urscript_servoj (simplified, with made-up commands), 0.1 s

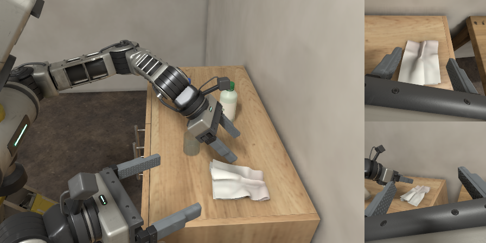R joints 34 43 14 135 -115 72 12, 448 -241 249, 88 47 -7, 47 -88 1, 110. L joints 100 15 -83 82 -118 72 54, 601 -20 130, 68 -21 -70, -29 -96 0, 80. Torso joints 216. Camera 443 -560 610, 5 80 -60, 100 -7 0
right: servoj([0.5860, 0.7538, 0.2454, 2.3529, -2.0110, 1.2649, 0.2157])
right: rq_move(0)
left: servoj([1.7390, 0.2578, -1.4459, 1.4322, -2.0528, 1.2627, 0.9430])
left: rq_move(70)
set_torso([0.216])

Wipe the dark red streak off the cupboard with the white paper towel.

halt
